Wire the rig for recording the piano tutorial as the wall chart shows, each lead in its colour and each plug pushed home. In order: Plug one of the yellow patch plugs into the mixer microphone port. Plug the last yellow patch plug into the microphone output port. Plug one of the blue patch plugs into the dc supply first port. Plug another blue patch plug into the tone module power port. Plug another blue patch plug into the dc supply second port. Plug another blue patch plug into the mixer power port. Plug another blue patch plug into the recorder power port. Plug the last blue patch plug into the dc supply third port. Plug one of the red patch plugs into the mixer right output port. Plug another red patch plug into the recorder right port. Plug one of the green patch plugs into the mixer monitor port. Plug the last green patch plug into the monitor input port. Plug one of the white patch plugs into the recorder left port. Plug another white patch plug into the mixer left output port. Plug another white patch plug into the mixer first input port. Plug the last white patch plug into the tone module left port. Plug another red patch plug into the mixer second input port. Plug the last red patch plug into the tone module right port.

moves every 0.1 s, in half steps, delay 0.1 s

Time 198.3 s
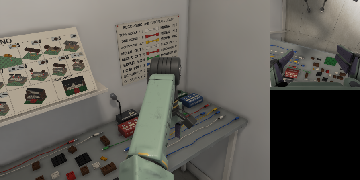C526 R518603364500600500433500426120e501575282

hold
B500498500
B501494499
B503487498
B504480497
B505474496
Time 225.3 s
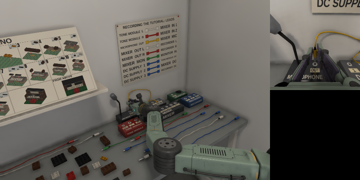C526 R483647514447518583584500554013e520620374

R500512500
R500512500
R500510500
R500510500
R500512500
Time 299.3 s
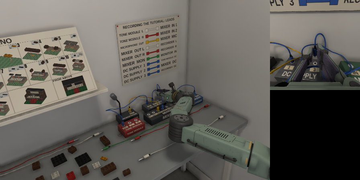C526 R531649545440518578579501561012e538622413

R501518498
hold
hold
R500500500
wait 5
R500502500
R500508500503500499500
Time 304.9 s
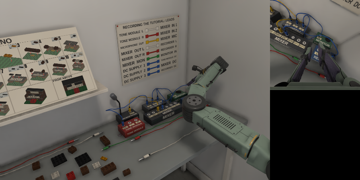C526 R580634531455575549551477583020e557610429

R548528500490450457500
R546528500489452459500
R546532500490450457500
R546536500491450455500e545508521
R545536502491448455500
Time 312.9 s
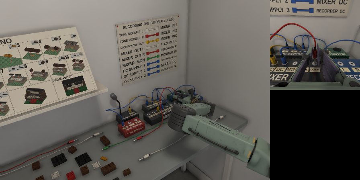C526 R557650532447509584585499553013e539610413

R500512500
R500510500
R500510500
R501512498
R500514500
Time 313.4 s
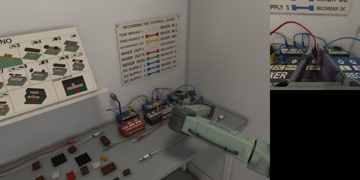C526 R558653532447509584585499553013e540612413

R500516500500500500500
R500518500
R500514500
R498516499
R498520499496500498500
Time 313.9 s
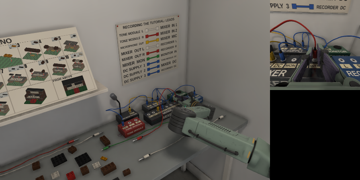C526 R558654532447508584585499553013e540614414

R498524499
R498526499493500497500
R498528499
R498528499493498497500
R498524499
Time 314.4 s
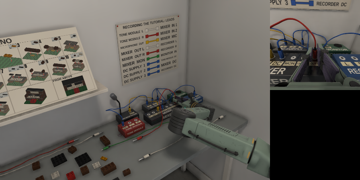C526 R557657532447509584585499553013e540615414

R498522499493500495500
R498526499
hold
R499504502500500500500
R500504500496500498500
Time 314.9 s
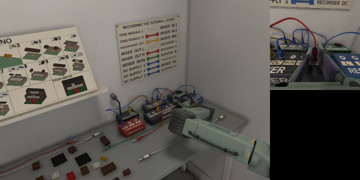C526 R557657532447510584585498553013e540616414

hold
hold
hold
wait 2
R501504498498500499510
R501504498498500499507
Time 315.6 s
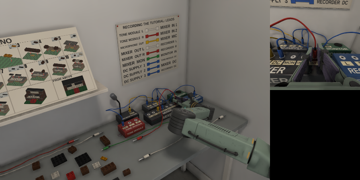C526 R557657532447511584585498553013e540615414

hold
R500500500
hold
R502498494
R507494488
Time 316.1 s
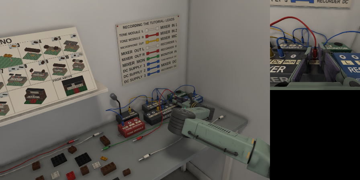C526 R557658532447512584585498553020e539615414

R514484478
R520472469
R525450461
R530430454
R527416451500502500500e487440469
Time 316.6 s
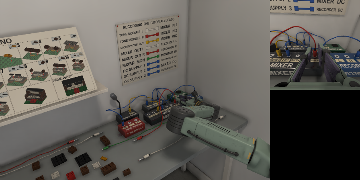C526 R562650524448512584585498553020e538611411

R516414452500506500500e485438459
R500426454504514500500e471448436
R482448460508522497500
R462466462510532496500
R451476462512538497500
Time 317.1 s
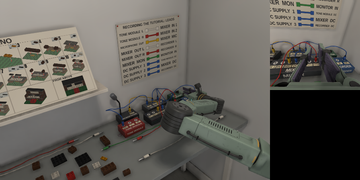C526 R563632512459510591591495542020e531598396

R445486460512542497500
R447490460512542497500
R442494458508542497500
R440496457503542499500
R436500456491538501500
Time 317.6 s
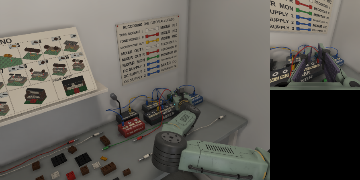C526 R549628502494502600599490506020e519604363

R436506456481532505500
R442508458473528508500
R444512459467524510500
R444516459461524514500
R445522460458524517500
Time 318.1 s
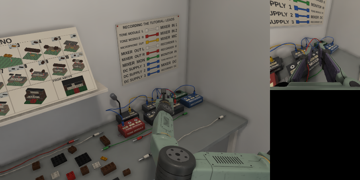C526 R533630490519524595598494482020e520602343

R444524459456526523500
R445524460453530528500
R451524462451532534500e511456550
R454524465450532535500e504480558
R452530465447534538500e499498569
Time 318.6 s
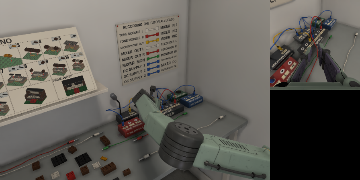C526 R520636480530564570590505457020e524586349

R450534464446536540500e498508577
R454536465449534539500e497516579
R455536468449532539500e501518581
R455536468449532539500e510506585
R453538467449534539500e513508582
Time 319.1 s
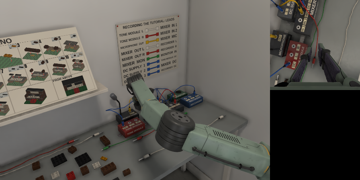C526 R507645470517595525570506429020e524589367

R459542470453532534500e514510571
R467550475462526529500e512508555
R479550487476516520500e506510533
R490548493486510512500
R496538498
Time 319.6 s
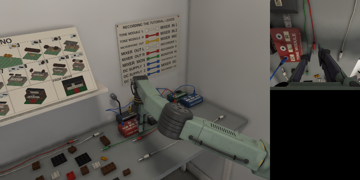C526 R498656464495600492553496415020e527591381

R500528500
R502514501
hold
hold
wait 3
R500510500
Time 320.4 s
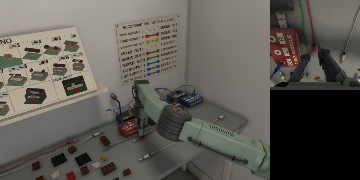C526 R498661464493599491552495415020e526593382

R499522502
R499536502502500501500
R499542502
R498534499
R498518499500500500487
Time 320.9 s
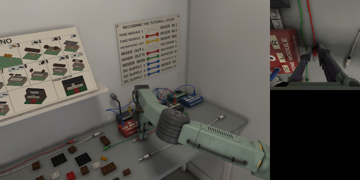C526 R498669464493599491552496415020e525596382

R500506500
hold
hold
hold
hold
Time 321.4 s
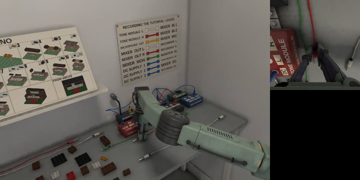C526 R498670464493599491552496415013e525597382

hold
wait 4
R500496500
R500486500
R500464500
R502442501
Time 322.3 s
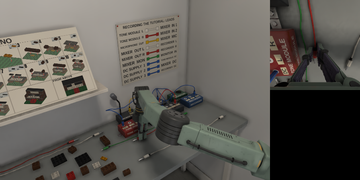C526 R498669464493599491552496415013e525597382

R505422504503498497500
R510412508508494492500
R520420519517486481500
R532436531526480470500
R543456542537474459500
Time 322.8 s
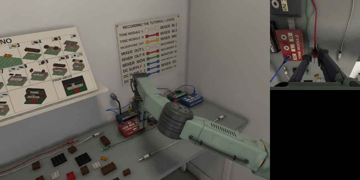C526 R500650466499600498556498417013e527590381

R549468549543470451500
R553474550546468448500
R554474553549468447500e473556441
R554472553549466447500
R552472552546466448500
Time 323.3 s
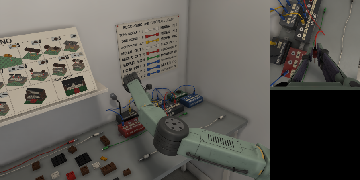C526 R513640478535586537575498434013e521599371

R552474552546468448500
R552476552549468447500
R552478552549466447500
R554480553548466448500
R557480556544466453500
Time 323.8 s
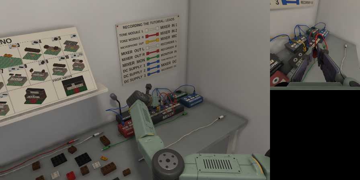C526 R526633492548541578588482456013e518622357

R563480561540466461500
R569480568534468471500
R574484570526470479500
R581486575522470483500
R585490577519468486500e500410587
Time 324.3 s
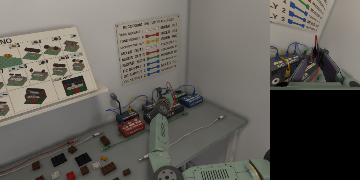C526 R542628509529500596590465473013e519636360

R584496579513466495500
R583504581503460503500
R583508581492454514500
R581512580480448522500
R580514579473446528500
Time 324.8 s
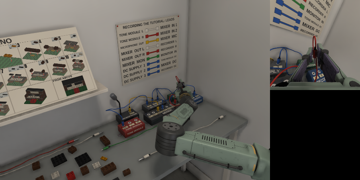C526 R564627529498492600594465499013e525609390

R578518576468444530500e644430654
R574526566469448528500e645468635
R568536555474456526500e634504611
R546550535481470518500e597530578
R531562520489482511500e563540551
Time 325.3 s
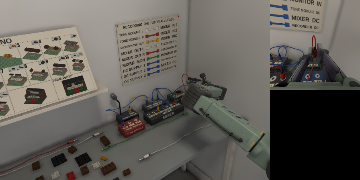C526 R582633548454508589588493546013e559595426

R514562508
R506552500497498501500
R501532498
R503518499
R500506500
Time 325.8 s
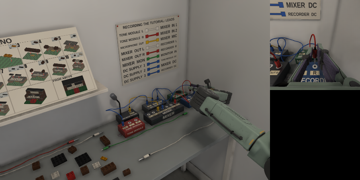C526 R586646550447511584584500554013e567604434

hold
hold
hold
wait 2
R500504500502500501500
R500508500504500500500
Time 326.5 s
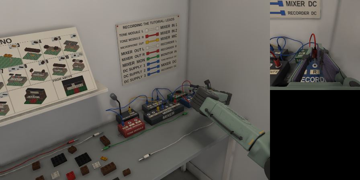C526 R586647550447511584584500554013e567604434

R500512500505500498500
R500512500
R500510500503500499500
R500510500
R500510500
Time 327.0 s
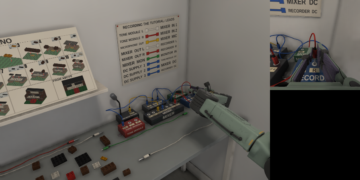C526 R586650550447509584584497554013e567607434

R500510500
R500510500
R500510500
R500510500
R500510500
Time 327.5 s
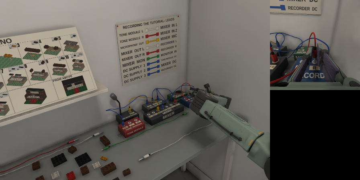C526 R586652550447509584584498554013e567609435

R500512500
R500514500
R500516500
R500518500
R500516500
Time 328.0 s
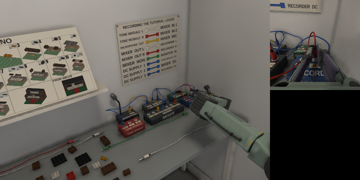C526 R586654550447508584584498554013e568610435

R499518502498500499500
R499522502496500498500
R500524500494500498500
R500528500
R500530500493500497500e504500502
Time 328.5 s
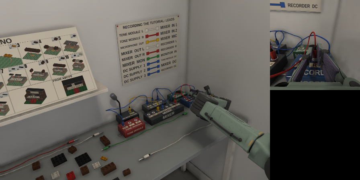C526 R586655550447508584584498554013e568612435

R500526500493500497500
R500522500
R500524500493500495500
R500528500
hold
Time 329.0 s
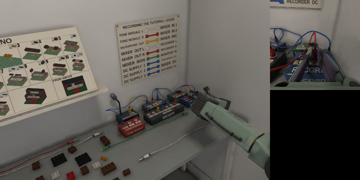C526 R586658550447510584584497554013e569612436

R499504502498500499500
R500504500
hold
hold
hold
hold
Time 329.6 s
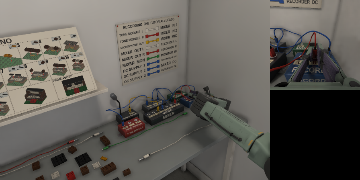C526 R586658550447510584584497554013e568612436

R500504500496500498500
R500504500496500498510
R501504498496500498507
hold
R500500500
hold
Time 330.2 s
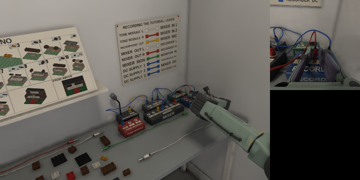C526 R586658550447512584584498554020e568611435

R504498495
R509492489
R515480476
R521468465
R527446457
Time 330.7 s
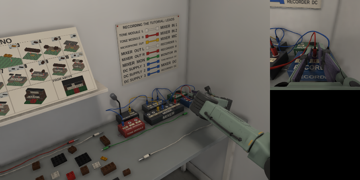C526 R588656548447512584584498554020e567609435

R528426453e490442483
R524414454500496496500
R514414456498490488500
R499428461496482474500
R482448464492472462500
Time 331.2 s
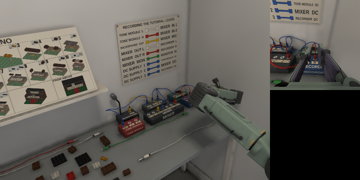C526 R594638536445515582583495556020e564596430

R468466469490464452500e491488490
R458480471488460445500e490500493
R454492470488458441500e485508494
R454502470488458441500
R458510471488460445500
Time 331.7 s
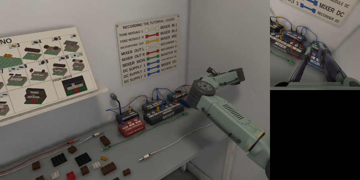C526 R586629527437548560553470579020e560594427

R460516472488460447500
R461522473488460445500
R461528473489460443500
R465534474489460443500
R466538477487458443500e483532495
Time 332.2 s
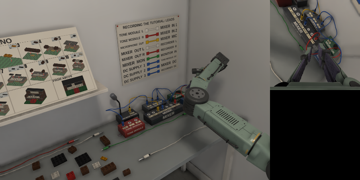C526 R575634520454583532503465594020e555602426

R468540478487458443500
R471542477489460443500
R475548481489464450500
R480552485491470459500
R489554489494480474500
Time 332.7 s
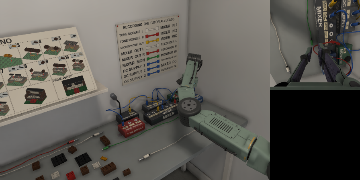C526 R567645514493599512456486589020e550612423

R494552493498490484500
R497542497499496493500
R498528499
R500514500
hold
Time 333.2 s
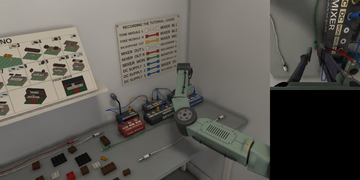C526 R566657512507599509446496584020e547621421

hold
hold
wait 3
R499510502500502500497e497496497
R499520502502502501500e495506496
R497534503504504502500e492518492
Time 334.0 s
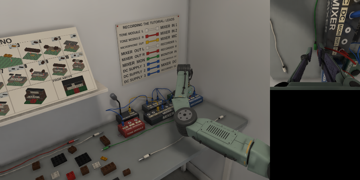C526 R566658512506599509447496585017e547621421

R497546503504506502500
R497548503
R499542502
R500526500500502500500
R500514500500502500489
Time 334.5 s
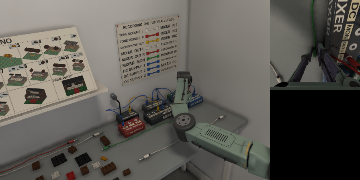C526 R565669513506599510449494586017e545627420

hold
hold
hold
hold
hold
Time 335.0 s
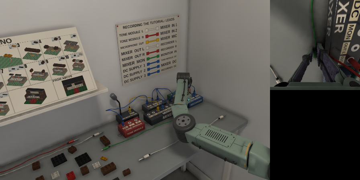C526 R565670513506599510450494586012e545628420

hold
hold
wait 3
R500496500
R500488500
R500466500
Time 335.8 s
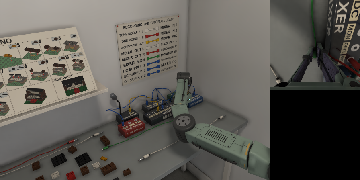C526 R565669513506599510450494586012e545628420

R501442498
R506422492501502503500
R510418481501504507500
R518432458503510514500e477454477
R529452436504516521500e460448455
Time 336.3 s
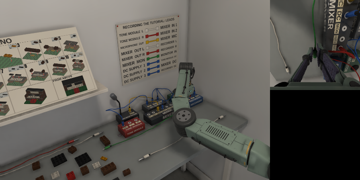C526 R567652510503599512452491587012e545621420

R539474417505520528500e456440445
R548488407506522533500e465438448
R554486403504526536500e477422451
R560476404505526539500e495414465
R569460410504528541500e513416484
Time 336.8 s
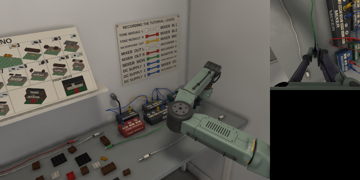C526 R578646487476595520476474593012e536605407

R569446425505528539500e529426503
R563432444505526539500e540426513
R549426466505526539500e545428512
R517428496505526539500e538438503
R483434525507526540500e519462497
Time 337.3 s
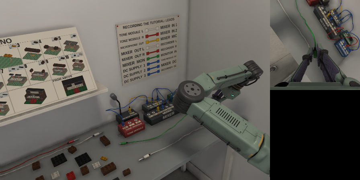C526 R593630472451580536511465593012e543584406

R450444551508526538500
R429450570510528539500
R418458576510528539500e479500472
R415468577510526539500e472522479
R414486581509526541500e462548486
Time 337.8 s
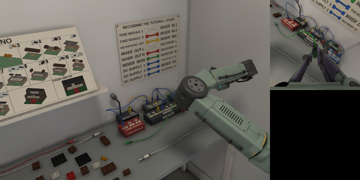C526 R578616487438557554544469584012e543578402

R416508580509528541500e460560487
R420534577510528539500e460556481
R423550574510528537500e461570484
R426560573510528539500e465570485
R433562567509526536500
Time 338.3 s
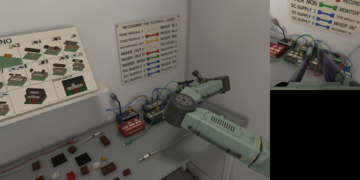C526 R556622508437530572571483569012e534592399

R440566559506524531500
R448572552506520526500
R462578538505516519500
R477580523503510512500
R492570508500506504500
